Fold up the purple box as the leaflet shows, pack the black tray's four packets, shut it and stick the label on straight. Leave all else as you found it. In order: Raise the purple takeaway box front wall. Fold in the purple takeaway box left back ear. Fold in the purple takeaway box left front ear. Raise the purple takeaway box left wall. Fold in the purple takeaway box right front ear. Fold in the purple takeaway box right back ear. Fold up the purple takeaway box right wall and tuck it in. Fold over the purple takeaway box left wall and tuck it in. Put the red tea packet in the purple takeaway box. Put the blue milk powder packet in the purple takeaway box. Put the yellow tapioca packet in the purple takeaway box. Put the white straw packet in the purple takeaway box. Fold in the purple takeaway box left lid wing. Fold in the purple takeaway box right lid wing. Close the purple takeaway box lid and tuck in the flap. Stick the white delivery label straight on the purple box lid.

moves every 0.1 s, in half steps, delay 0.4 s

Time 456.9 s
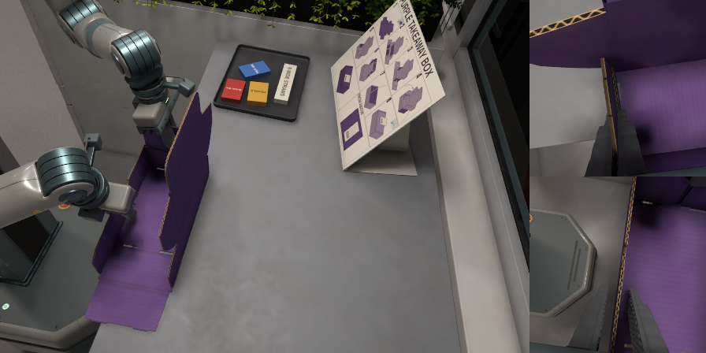C552 R436691355505595532599500484026e353639309 L463681399519598497484500401002e402640465

R479494379491502503500e473464433
R480496416
R483498461497500501474
R481500496497500501500
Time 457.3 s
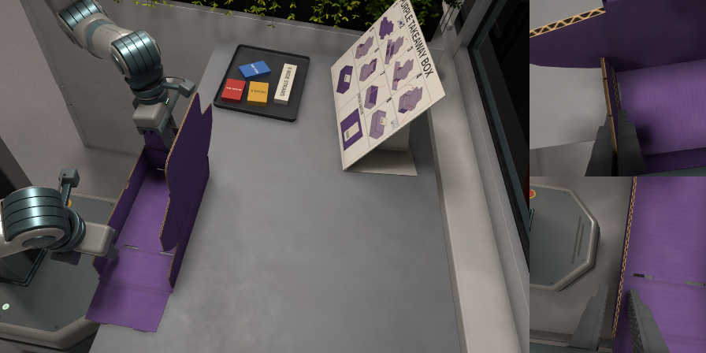C552 R431690331504596526599500484026e347633294 L463681399519598497484500401002e402640465

R481498514
R477498518
R480498525
R492500553
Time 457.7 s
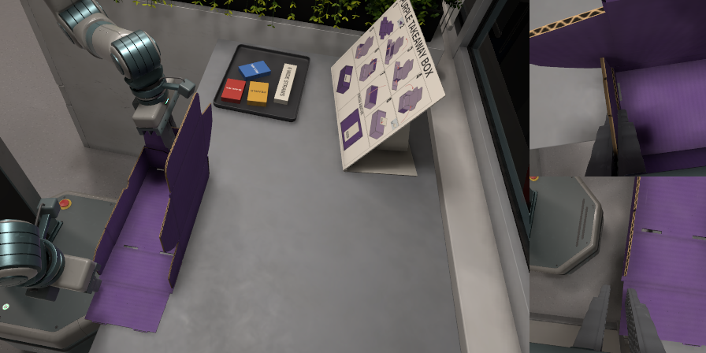C552 R429690324504597524599500483000e343629288 L463681399519598497484500401002e402640465

R514500578
R545500568e553530549
R569502538e570522539
R580500529
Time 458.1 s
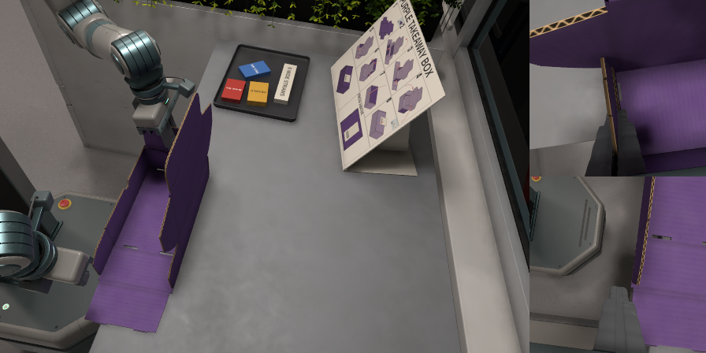C552 R425690328504597524599500483000e341630290 L463681399519598497484500401002e402640465

R577502544 L496510502501502503500
R562502562501500503500
R541500575501500506500
R503498580502498508500
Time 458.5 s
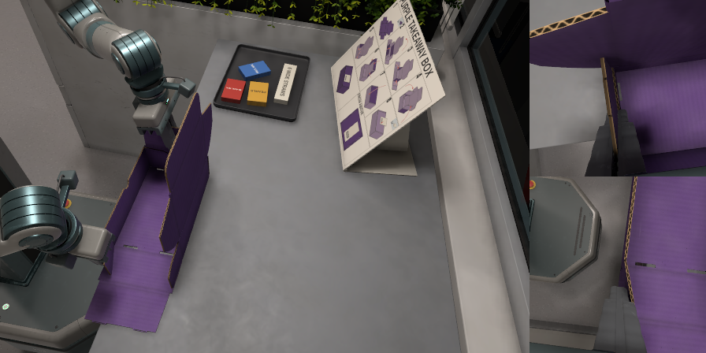C552 R436690337504597524599500483000e353635298 L463681399519598497484500401002e402640465

R474498577502498508500
R469498552
hold
R494498508502500501500
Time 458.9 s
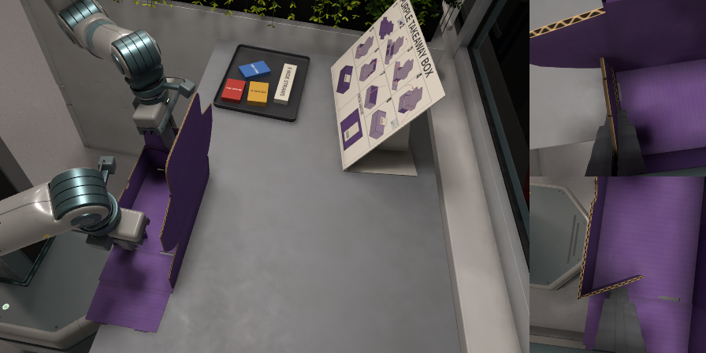C552 R443691351499597524599505484000e365637306 L463681399519598497483500401002e402640465

Re500504507
hold
hold
hold
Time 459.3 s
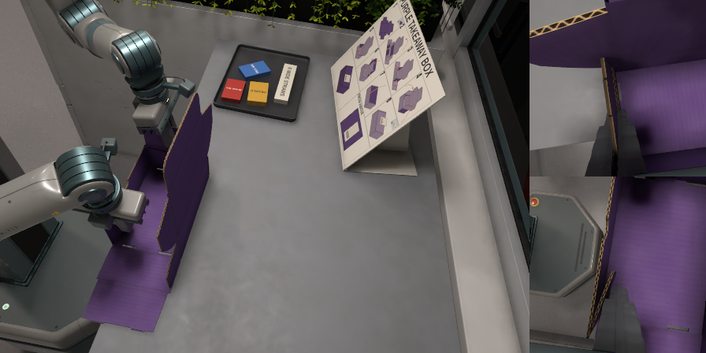C552 R440691356498597525599506484000e364639309 L463681399519598497483500401002e402640466

hold
R516500463499502497500
R528500427501506496500
R527496402504516501500
R513494404512530508500
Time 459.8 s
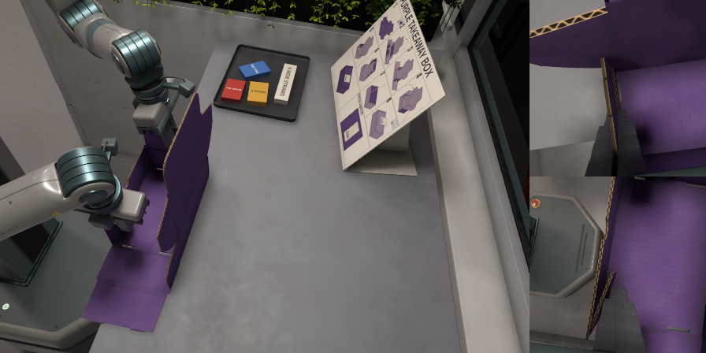C552 R441691356497597525598507484000e364639310 L463681399518598497483500401002e402640466

R510490412520548516500e490492479
R516490424527560524500e501498496
R526490435531568526500
R532490440531570529500
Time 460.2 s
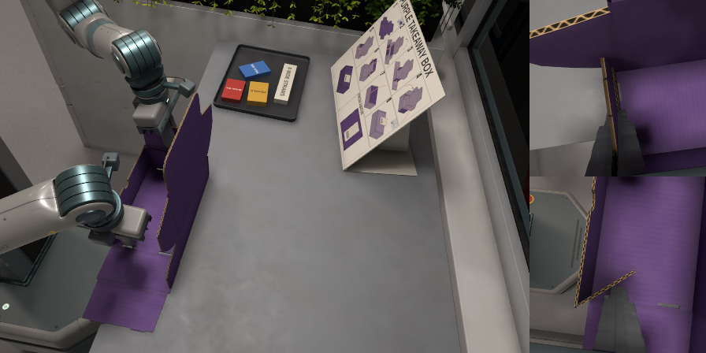C552 R444690341499596528597508475000e363636302 L463681399518598497483500401002e402640466

R537492443531570529500
R542492446531570529500
R545494449531570529500
R549494451531570529500
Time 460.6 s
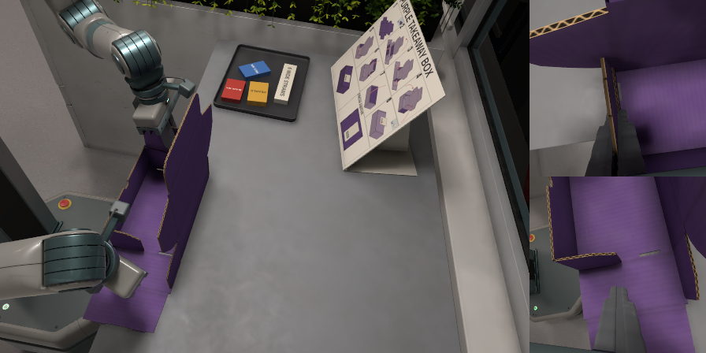C552 R448689329499590544580527447000e364636302 L463681399518598497483500401002e402640466

R565496460531568529500
R580498473529564528500
R600500486526558525500
R604502501523552523500e583484528
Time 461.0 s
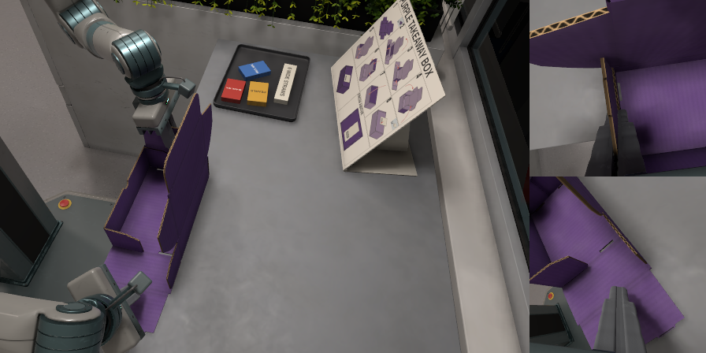C552 R455688319507579561544552427000e370635303 L463681399518598497483500401002e402640466

R574506544514536515500
R530510584
R477512593
R442512577
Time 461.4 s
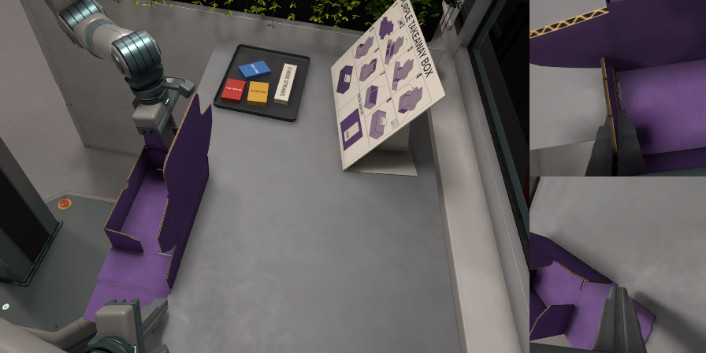C552 R470688314520569570504571429000e384633306 L463681399518598497483500401002e402640466

R423510561496500499500
R423508559490502498500
R432506567474504499500
R446506574458504498500e416524576
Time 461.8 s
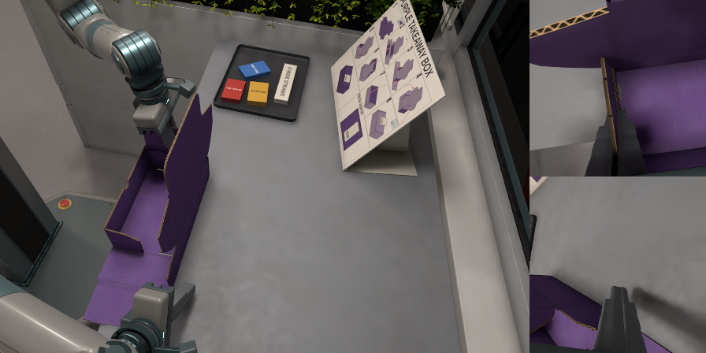C552 R473690328525567570492573433000e379638316 L463681399518598496483500401002e402640466

R472502568448506498500
R498500559446508497500
R529496557449508496500
R551494553456506496500
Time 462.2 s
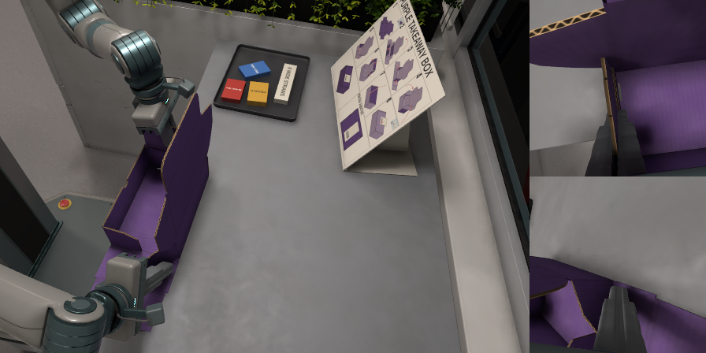C552 R462691337527574562491566425000e362643327 L463681399518598497482500402002e402640466

R546494539472504498500
hold
hold
hold
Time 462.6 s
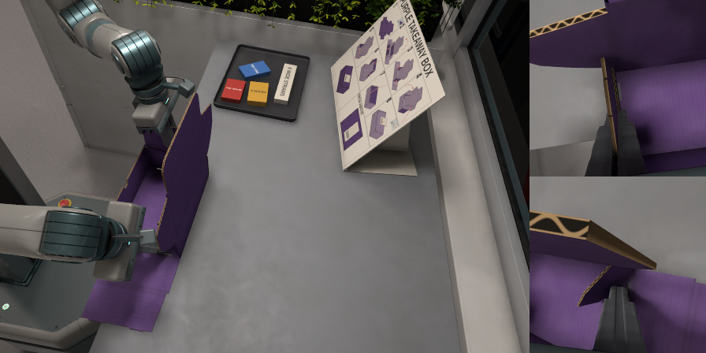C552 R463692348531589533488538408000e360644339 L463681399518598497483500401002e402640466

hold
hold
R474500470504498501500
R449498440509498501500
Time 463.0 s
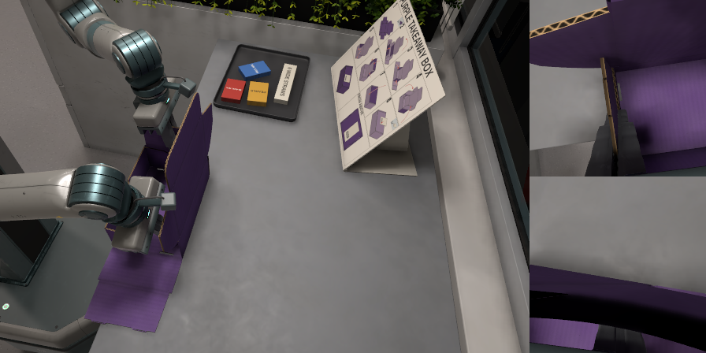C552 R467691352531592524487530405000e363644342 L463681399518598497483500401002e402640466

R437492415507498500500
R439484412506498499514
R430480422501500498500
R412482437498502492500e405494473
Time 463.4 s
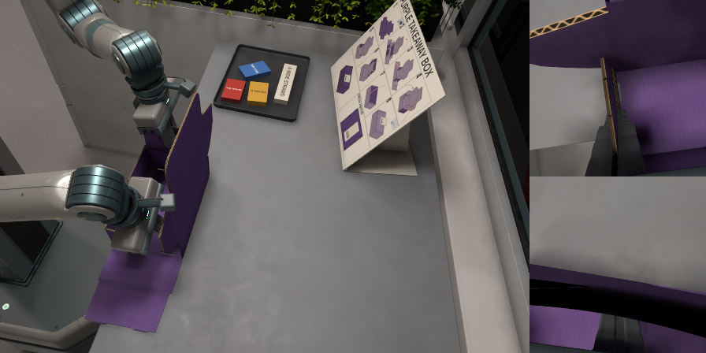C552 R465691349531592526487531406000e360644338 L463681399518598497483500401002e402640466

R399492452493504475500e348488505
R396502460486508456500
R399510467484510445500
R405512468483512440500e298438574
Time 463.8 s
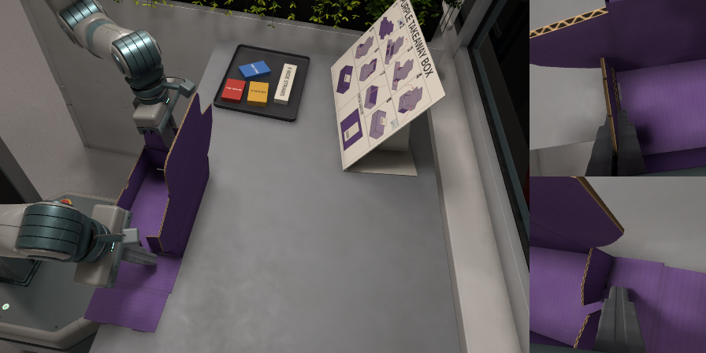C552 R453689334532590529488534407000e347644329 L463681399519598497483500401002e402640466

R414518470482512441500e329430564
R424526469483512447500e359428529
R447548471487510459500e409448483
R481578475493508475500
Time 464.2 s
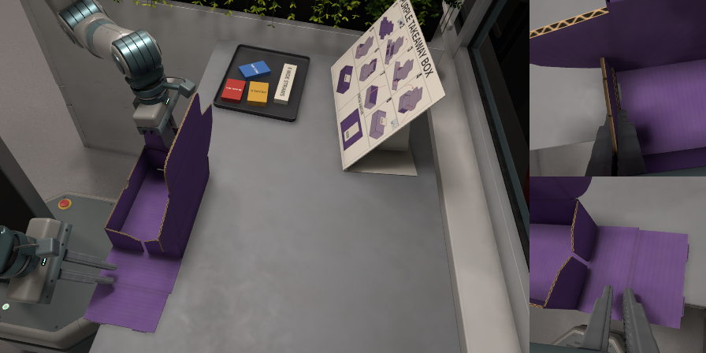C552 R432689326559578519493529405014e311637337 L463681399518598497483500401002e402640466

R529580479
R579550481
R588496485
R558442494
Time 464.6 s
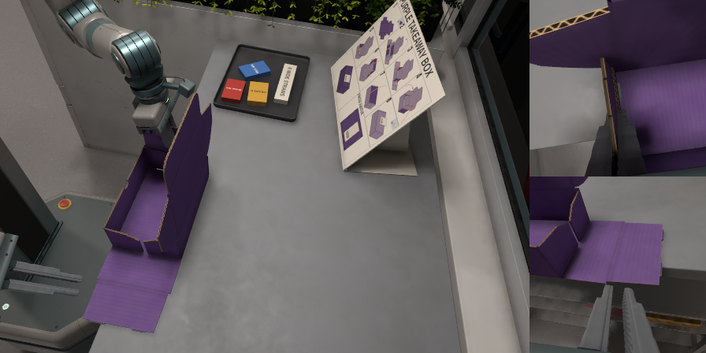C552 R422696322578562510494523403014e293627338 L463681399518598496483500401002e402640466

R521406505502498501500e505504535
R505392518e491498538
R505394535504498501500e494498537
R509400550507498500500e499500540
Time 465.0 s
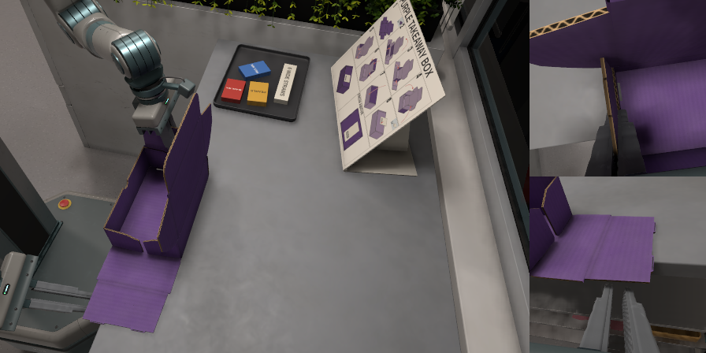C552 R434702318580560508494522403014e304634336 L463681399518598497483500401002e402640465

R512412567510496500500e506504548
R515426583509496501500
R515446583508496503500
R514466568505496503500
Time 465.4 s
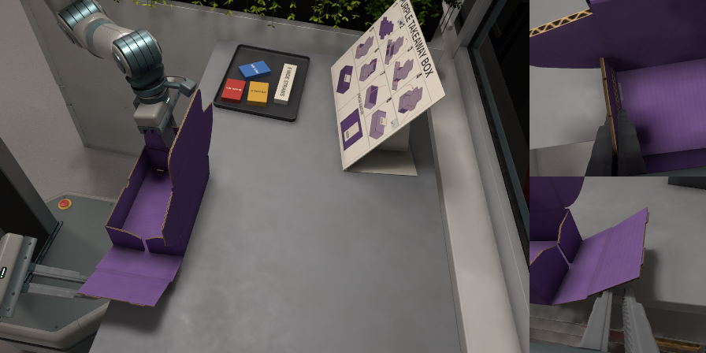C552 R436682323579560511495524403014e303633343 L463681399518598496485499401002e401640466

R520486538504496512526
R533498501502496528500
R544502479498496542531
R544502472492498550500
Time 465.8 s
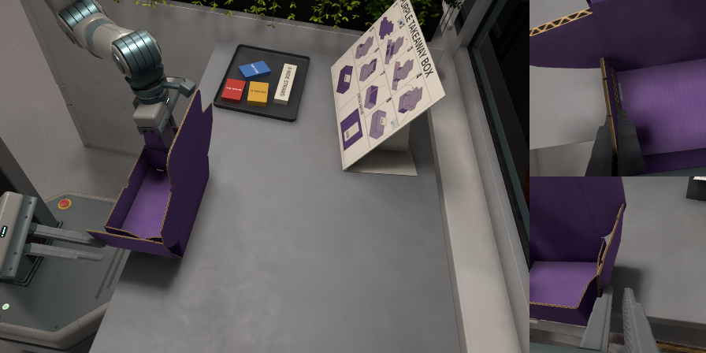C552 R438672336578561515496529404014e306635353 L463681399518598496484499401002e402640466

R538500480487500550500
R529498486482502551500
R521496490479504548500
R518496491476504549500
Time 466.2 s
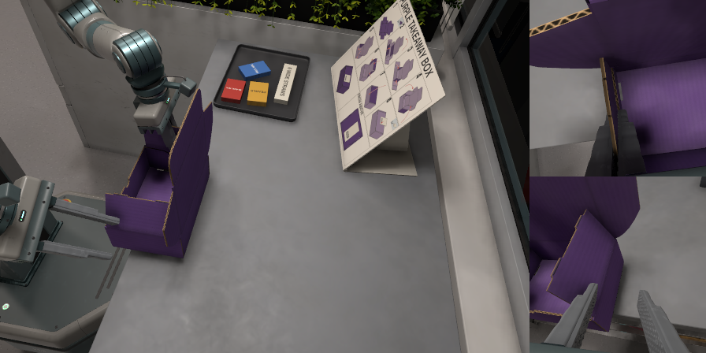C552 R445671336562577516493527404062e325642349 L463681399519598497485500401002e402640465

R515496493480504540500
R508496496488502524500
hold
hold
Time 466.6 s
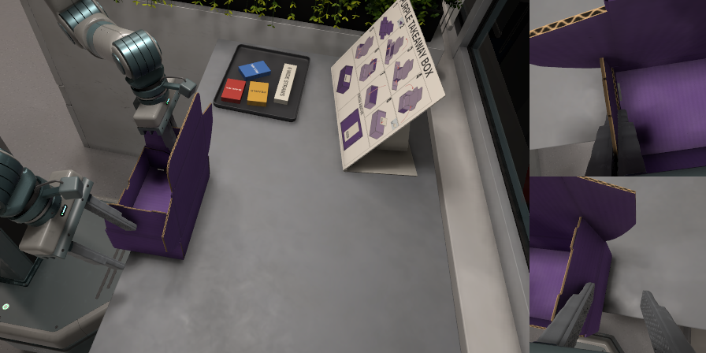C552 R449671334540591507486514402062e350645345 L463681399518598497484500401002e402640465

hold
hold
R505500518
R508502537500498500500
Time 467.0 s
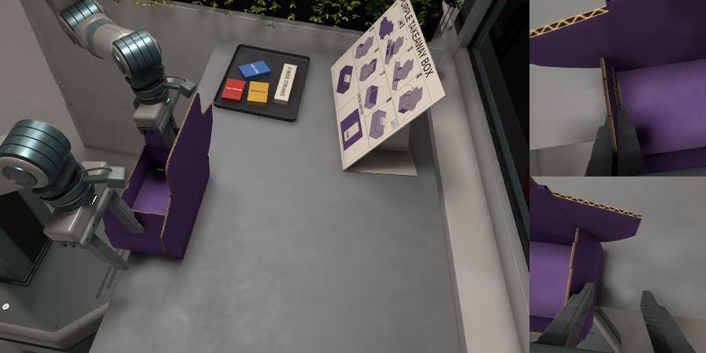C552 R451671333526596500483505402062e359645343 L463681399518598497484500401002e402640466

R509508550e507498536
R510516553
R508526552
R507532546500500500494
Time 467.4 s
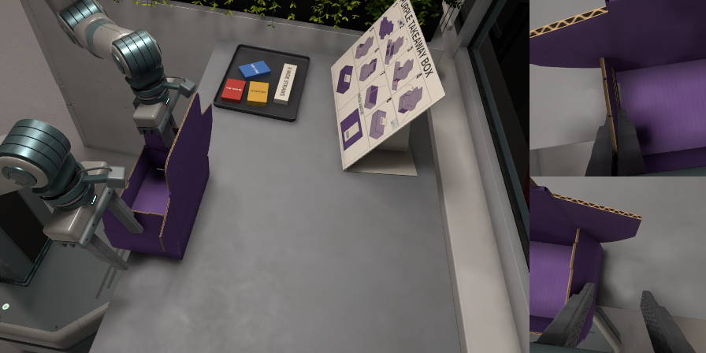C552 R451671335526597500484505401062e359645345 L463681399518598497484500401002e402640465

R505538538496500499500
R503542531492502502500
R500546524
R499548516494500501496
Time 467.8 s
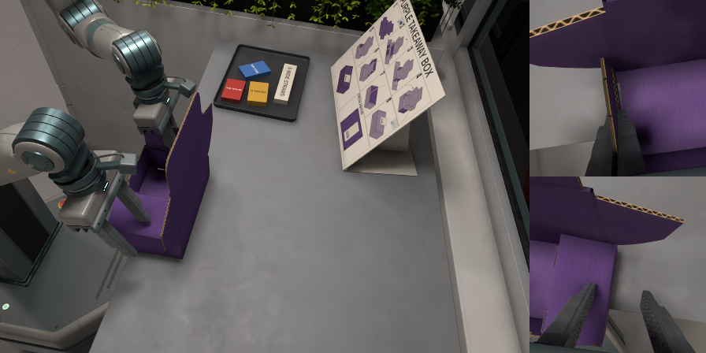C552 R453674342526597500484504401061e359645351 L463681399518598497483500401002e402640466

R498548503
R498550496498500499491
R497550491
R497548491
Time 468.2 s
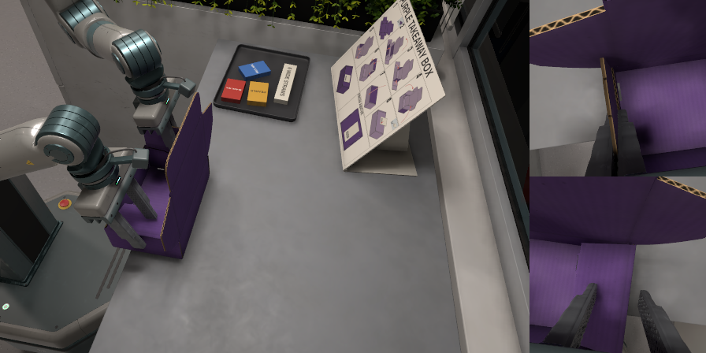C552 R454681348525597496483501401051e357644354 L463681399519598497483500401002e402640466

R497532491500500500500
R499514494
hold
R500500500500500500490
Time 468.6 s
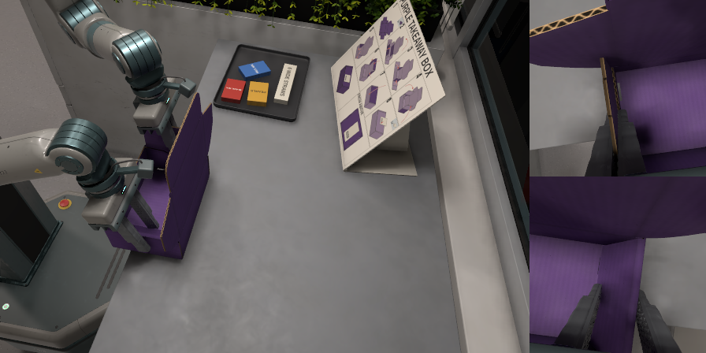C552 R454691347526597496483500401043e354645353 L463681399518598497483500401002e402640466

hold
hold
hold
R498496499
